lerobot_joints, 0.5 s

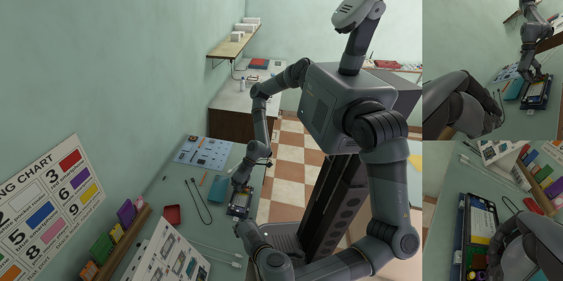R joints 32 50 -93 113 -11 -44 75, 365 -24 839, 2 2 -100, 78 63 2, 0, tips 17 39 106, 24 50 108, 6 43 71, -13 40 63. L joints -12 35 12 90 -81 84 93, 406 284 982, 8 -43 -90, -34 84 -43, 0, tips 16 -41 123, 24 -52 125, 6 -51 124, -13 -52 121. Torso joints 797. Base. Camera 530 687 1687, -3 -80 -60, -100 6 -3
{"right_j1.pos": 31.9, "right_j2.pos": 50.0, "right_j3.pos": -93.3, "right_j4.pos": 113.0, "right_j5.pos": -10.7, "right_j6.pos": -43.5, "right_j7.pos": 74.6, "right_grip.pos": 0, "right_thumb_x.pos": 17.1, "right_thumb_y.pos": 38.8, "right_thumb_z.pos": 106.1, "right_index_x.pos": 24.2, "right_index_y.pos": 49.7, "right_index_z.pos": 108.2, "right_middle_x.pos": 5.6, "right_middle_y.pos": 43.5, "right_middle_z.pos": 71.0, "right_ring_x.pos": -13.2, "right_ring_y.pos": 40.3, "right_ring_z.pos": 63.1, "left_j1.pos": -11.8, "left_j2.pos": 34.5, "left_j3.pos": 11.7, "left_j4.pos": 89.8, "left_j5.pos": -80.9, "left_j6.pos": 84.4, "left_j7.pos": 93.1, "left_grip.pos": 0, "left_thumb_x.pos": 16.4, "left_thumb_y.pos": -41.2, "left_thumb_z.pos": 123.1, "left_index_x.pos": 23.9, "left_index_y.pos": -52.3, "left_index_z.pos": 124.6, "left_middle_x.pos": 5.6, "left_middle_y.pos": -50.6, "left_middle_z.pos": 124.5, "left_ring_x.pos": -13.0, "left_ring_y.pos": -51.6, "left_ring_z.pos": 121.1, "t1.pos": 797.4, "forward.pos": 0.0, "left.pos": 0.0, "turn_left.pos": 0.0}

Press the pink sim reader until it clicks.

{"right_j1.pos": 32.2, "right_j2.pos": 51.2, "right_j3.pos": -93.2, "right_j4.pos": 115.4, "right_j5.pos": -9.8, "right_j6.pos": -44.8, "right_j7.pos": 73.8, "right_grip.pos": 0, "right_thumb_x.pos": 18.2, "right_thumb_y.pos": 44.2, "right_thumb_z.pos": 104.6, "right_index_x.pos": 24.2, "right_index_y.pos": 44.6, "right_index_z.pos": 105.7, "right_middle_x.pos": 5.6, "right_middle_y.pos": 43.5, "right_middle_z.pos": 65.0, "right_ring_x.pos": -13.2, "right_ring_y.pos": 40.8, "right_ring_z.pos": 58.1, "left_j1.pos": -12.0, "left_j2.pos": 34.5, "left_j3.pos": 11.9, "left_j4.pos": 90.2, "left_j5.pos": -80.9, "left_j6.pos": 84.4, "left_j7.pos": 93.2, "left_grip.pos": 0, "left_thumb_x.pos": 17.3, "left_thumb_y.pos": -44.2, "left_thumb_z.pos": 122.1, "left_index_x.pos": 23.9, "left_index_y.pos": -50.1, "left_index_z.pos": 123.9, "left_middle_x.pos": 5.6, "left_middle_y.pos": -49.8, "left_middle_z.pos": 124.1, "left_ring_x.pos": -13.5, "left_ring_y.pos": -51.8, "left_ring_z.pos": 121.1, "t1.pos": 796.5, "forward.pos": 0.1, "left.pos": 0.0, "turn_left.pos": 0.0}
